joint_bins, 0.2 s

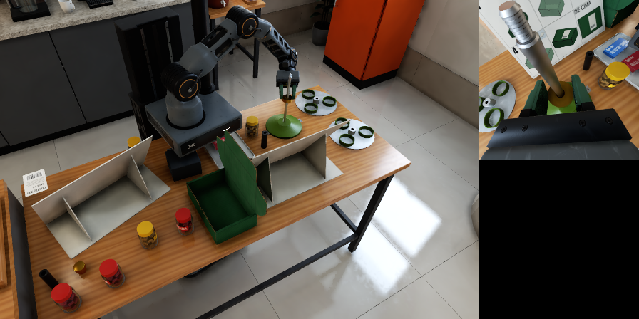R joints -90 55 83 -44 91 -32, 192 429 982, 70 -54 -47, -61 -79 0, 42. Torso joints 580. Base. Camera 1053 -457 1864, -55 41 -73, 59 81 0

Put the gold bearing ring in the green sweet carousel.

128 145 121 128 121 135 87 128 128 128 128
